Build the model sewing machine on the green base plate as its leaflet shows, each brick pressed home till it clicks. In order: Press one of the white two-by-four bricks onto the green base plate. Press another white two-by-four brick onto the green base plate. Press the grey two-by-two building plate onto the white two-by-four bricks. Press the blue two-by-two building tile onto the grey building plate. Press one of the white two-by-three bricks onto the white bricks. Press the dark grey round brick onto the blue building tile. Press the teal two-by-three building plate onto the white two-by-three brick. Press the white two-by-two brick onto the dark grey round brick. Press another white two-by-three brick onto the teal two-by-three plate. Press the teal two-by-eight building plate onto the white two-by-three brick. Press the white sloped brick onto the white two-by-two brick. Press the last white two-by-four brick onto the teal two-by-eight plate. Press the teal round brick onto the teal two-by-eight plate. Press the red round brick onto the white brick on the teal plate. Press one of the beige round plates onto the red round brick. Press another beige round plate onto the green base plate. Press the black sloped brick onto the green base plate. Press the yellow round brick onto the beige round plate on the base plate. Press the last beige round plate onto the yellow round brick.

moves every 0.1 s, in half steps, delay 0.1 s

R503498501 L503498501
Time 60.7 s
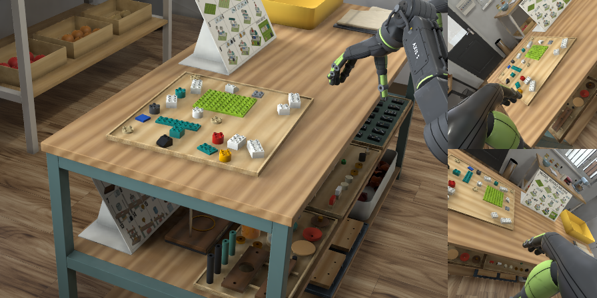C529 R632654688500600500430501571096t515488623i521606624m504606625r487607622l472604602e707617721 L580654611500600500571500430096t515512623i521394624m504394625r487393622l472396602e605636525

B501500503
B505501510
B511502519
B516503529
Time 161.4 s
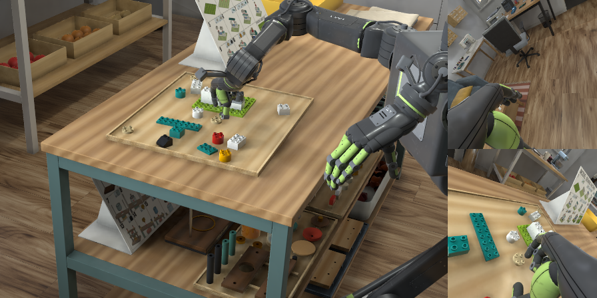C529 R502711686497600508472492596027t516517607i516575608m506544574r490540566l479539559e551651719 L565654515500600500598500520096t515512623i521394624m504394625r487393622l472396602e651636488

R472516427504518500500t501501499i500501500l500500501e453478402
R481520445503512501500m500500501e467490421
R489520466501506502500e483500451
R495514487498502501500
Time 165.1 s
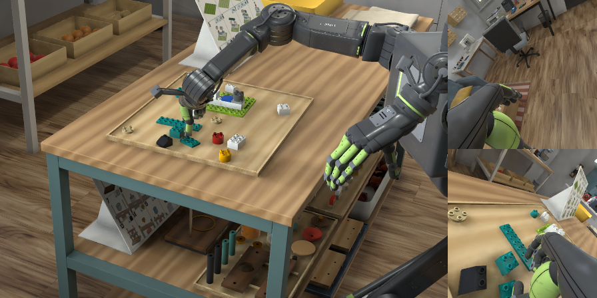C529 R481717677499599512487488598026t517518606i516575607m506544574r490541566l479539560e539648695 L565654515500600500598500520096t515512623i521394624m504394625r487393622l472396602e651636488

R503498503
hold
hold
hold
R502486499498508501500
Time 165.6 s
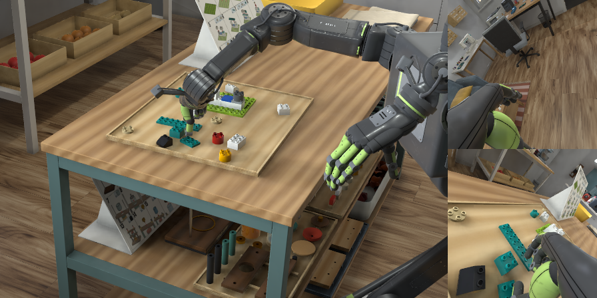C529 R481717678498599512487488598026t517518606i516575607m506544574r490541566l479539560e539648695 L565654515500600500598500520096t515512623i521394624m504394625r487393622l472396602e651636488

R503476497499516503500
R504478494497522503500
R505488491495528504500
R506494489496534506500
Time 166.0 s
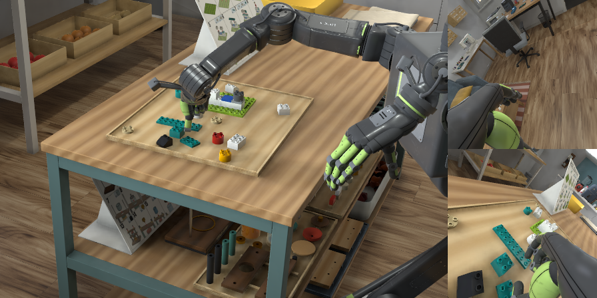C529 R482714676498600510504491599026t517518606i516575607m506544574r490541566l479539560e538647692 L565654515500600500598500520096t515512623i521394624m504394625r487393622l472396602e651636488

R506498489496534506500
R507500491495532504500e492502475
R505500491498534505500e495496472
R505500490498534505500e495500470
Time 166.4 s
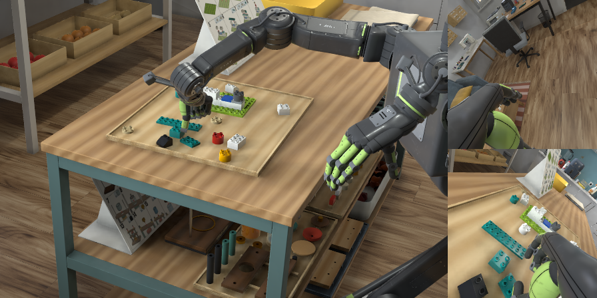C529 R483714674496600508527494596026t517518606i516575607m506544574r490541566l479539560e537648689 L565654515500600500598500520096t515512623i521394624m504394625r487393622l472396602e651636488

R507502491498532505500
R507500491498532507500
R507502491497532508500e496500480
R507506491498532505500e498504477
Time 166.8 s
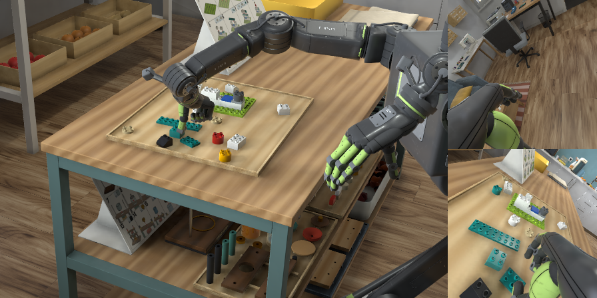C529 R484714671494600508550497586026t517518606i516575607m506544574r490541566l479539560e536649683 L565654515500600500598500520096t515512623i521394624m504394625r487393622l472396602e651636488

R505506491498530505500e496510480
R503512492500522504500
R503514497500514504500
R504508499499508503500
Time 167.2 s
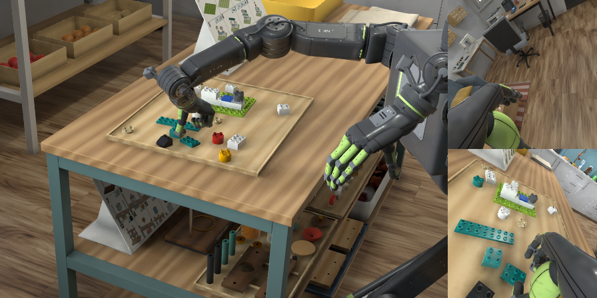C529 R484717669491599509566499575026t517518606i516575607m506544574r490541566l479539560e536651679 L565654515500600500598500520096t515512623i521394624m504394625r487393622l472396602e651636488

hold
hold
hold
R501506502
R498514501
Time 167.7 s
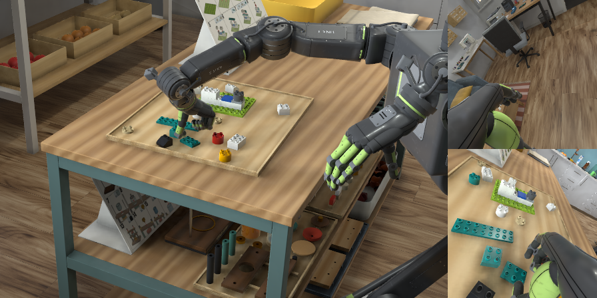C529 R484717668491599508568500573026t517518606i516575607m506544574r490541566l479539560e536652679 L565654515500600500598500520096t515512623i521394624m504394625r487393622l472396602e651637488

R498522501
R501526502
R503526501
R503520501
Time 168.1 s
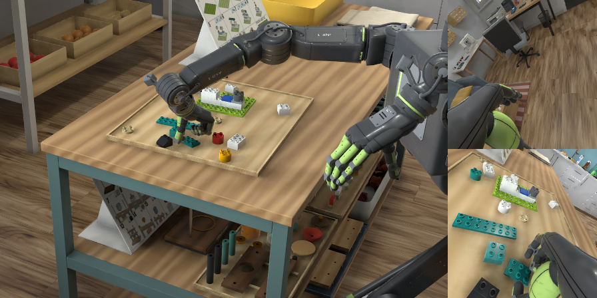C529 R484723668491599508568500573026t517518606i516575607m506544574r490541566l479539560e535656677 L565654515500600500598500520096t515512623i521394624m504394625r487393622l472396602e651637488

R501510502
hold
hold
hold
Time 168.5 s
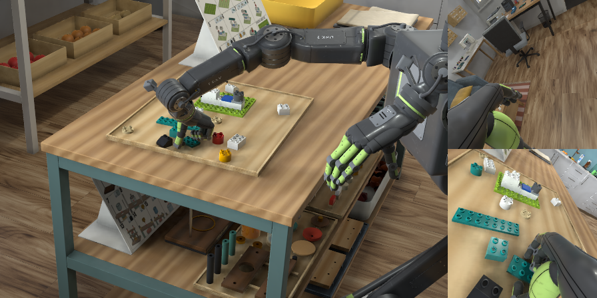C529 R484725668491599508568500573026t517518606i516575607m506544574r490541566l479539560e536657676 L565654515500600500598500520096t515512623i521394624m504394625r487393622l472396602e651637488

Rt501511500i501490501
Rt500503500i500498500m500500499l500500499
Rt500503500i500497500m501500500l501500500
Rt499500500i500499499m500500501
Rt500499499i501495499m500500499r500500499l500500499
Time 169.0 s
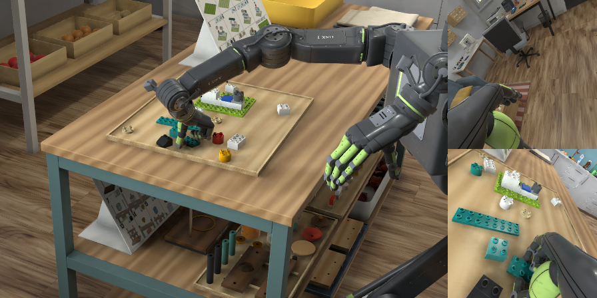C529 R484725668491599508568500573019t517523607i517571608m506544574r490541566l479539559e536657676 L565654515500600500598500520096t515512623i521394624m504394625r487393622l472396602e651637488

Rt501503500i501495500m499500500r500499500l499500500
Rt501504500
Rt500501500i500501500l500500501
Rt500502499i500498499m500500499l501500499
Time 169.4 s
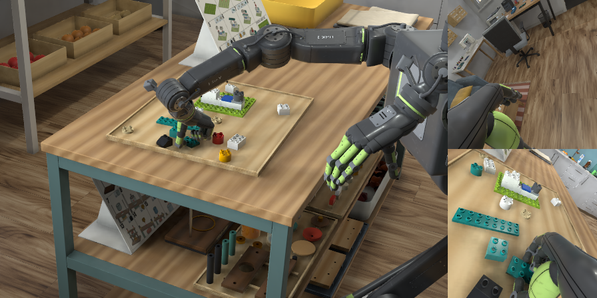C529 R484725668491599508568500573016t517524607i518567608m506543574r491540566l478539559e536656676 L565654515500600500598500520096t515512623i521394624m504394625r487393622l472396602e651637488

Rt500502498i500496498m501500497r500500497l501500497
hold
Rt500504499i501495499m500500497r500500497l501500497
Ri501494499m500500497r500500497l501501497
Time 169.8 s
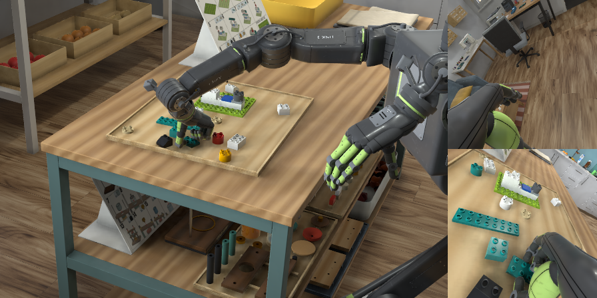C529 R484725668491599508568500573016t517525606i517567607m507544571r491540563l479539557e536656676 L565654515500600500598500520096t515512623i521394624m504394625r487393622l472396602e651636488

Rm500500497
Rm500500497r500500497l500500498
R501498504m500500497r499500497l500500498
R501490502
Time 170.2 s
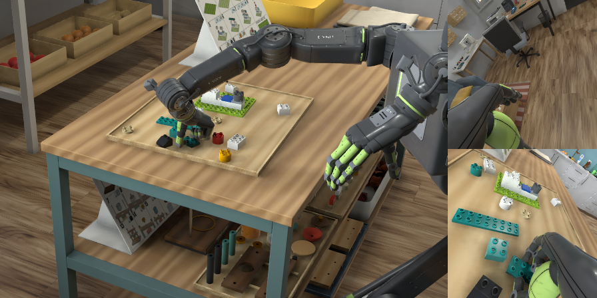C529 R484725668491599508568500573015t517525607i517567608m506544567r491540559l479539554e536656676 L565654515500600500598500520096t515512623i521394624m504394625r487393622l472396602e651636488

R501480502m500500497r500501498l500501498
R503470501
R503468503
R501468502i501495497m500501498r499501499l500501499
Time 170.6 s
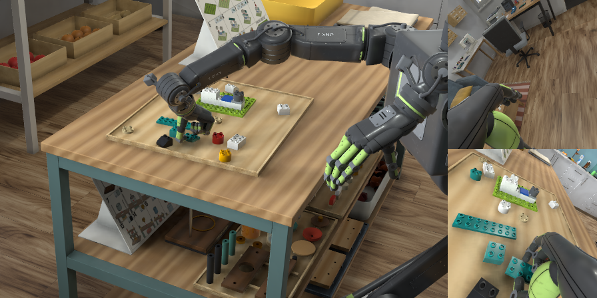C529 R484719668491599508568500573015t517525607i517567608m506544564r491540557l479540552e535653678 L565654515500600500598500520096t515512623i521394624m504394625r487393622l472396602e651637488

R501476502
hold
Rr500502499
hold
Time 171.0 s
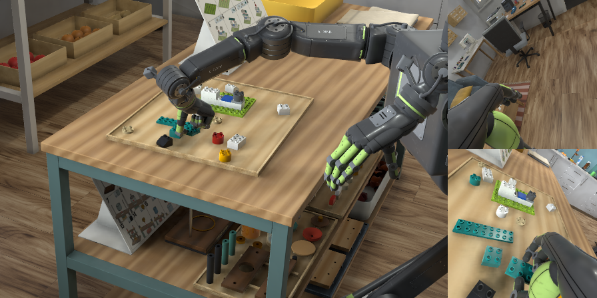C529 R484717668491599508568500573016t517525607i518567608m506545563r490541557l478541551e536651678 L565654515500600500598500520096t515512623i521394624m504394625r487393622l472396602e651637488

hold
R506482521500498500500
R510466543501494502500
R515470571501490504500
R520484591504486505500
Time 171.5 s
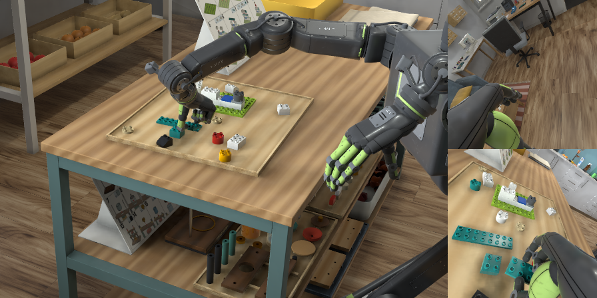C529 R485713673490599509566500575016t517525607i518567608m506545563r490543556l478541551e536648684 L564654515500600500598499520096t515512623i521394624m504394625r487393622l472396602e650637488

R522490599505482507500
R522490599503480507500
R522490601503480507500
R522492601504480509500
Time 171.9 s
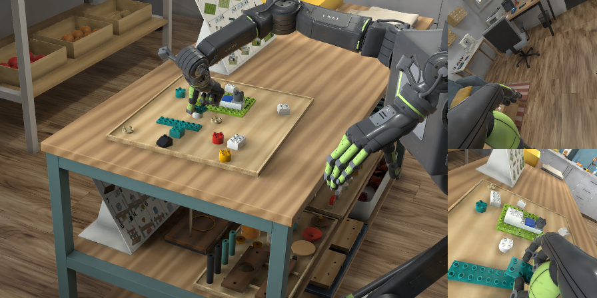C529 R490710696483598510554501584016t517525607i518567608m506545563r490543556l478541551e546642711 L565654515500600500598500520096t515512623i521394624m504394625r487393622l472396602e650637488

R522492599504480509500
R522492601503480507500
R521492597503482507500e566496571
R520496589502486506500e561500558
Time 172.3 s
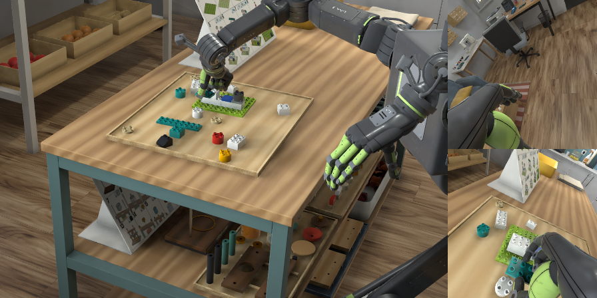C529 R493709716476597509542502591016t517525607i518567608m506545563r490543556l478541551e556641725 L565654515500600500598500520096t515512623i521394624m504394625r487393622l472396602e651636488

R516506569501490504500
R511514545501494504500
R504510522
R500502506
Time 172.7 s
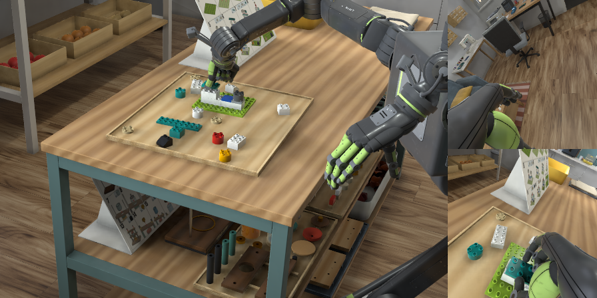C529 R497711731472596507534503594016t517525607i518567608m506545563r490543556l478541551e567643734 L565654516500600500598500520096t515512623i521394624m504394625r487393622l472396602e651636488

hold
hold
hold
hold
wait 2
